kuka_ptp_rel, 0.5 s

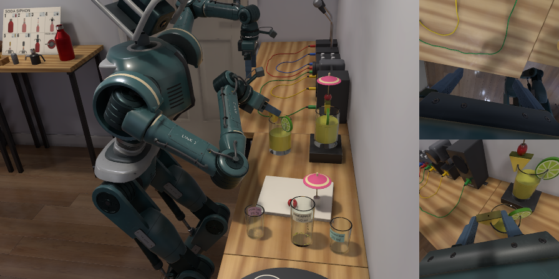R joints 59 7 -72 123 24 -90 52, 388 122 143, 59 50 -63, 66 -75 3, 52. L joints 34 110 -23 130 110 -89 30, 281 390 182, 0 0 -100, 0 -100 0, 110. Torso joints 325. Base. Camera 531 -1125 742, -24 84 -49, 97 23 -8

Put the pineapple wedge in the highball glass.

R: PTP_REL {A1 -0.37, A2 0.17, A3 -0.37, A4 -0.15, A5 -0.46, A6 0.46, A7 0.00}
R: GRIP(48.8)
L: PTP_REL {A1 -0.05, A2 -0.06, A3 0.03, A4 -0.06, A5 -0.03, A6 -0.03, A7 -0.02}
